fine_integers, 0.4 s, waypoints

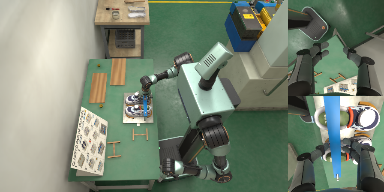R 282 -312 997, 1 1 -100, 98 -18 1, 34, tips 0 -26 145, 12 25 146, -12 24 146. L 284 282 1032, 0 0 -100, 74 68 0, 36, tips 0 27 146, 12 -26 147, -12 -26 146. Base. Camera 479 488 2323, -12 -53 -84, -98 20 2
28241,-31188,99673,24102,20076,235,3368,0,-2612,14498,1152,2481,14640,-1152,2450,14629,28379,28223,103207,12638,28721,-45,3616,0,2693,14584,1152,-2638,14662,-1152,-2627,14628,0,0,0

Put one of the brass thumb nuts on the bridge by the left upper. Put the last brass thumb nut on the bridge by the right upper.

30660,-30434,102044,22650,21367,481,3390,0,-2623,14494,1151,2493,14634,-1151,2462,14623,30569,27656,103826,7893,29871,116,3975,0,2893,14584,1151,-2838,14662,-1151,-2827,14628,0,1,0
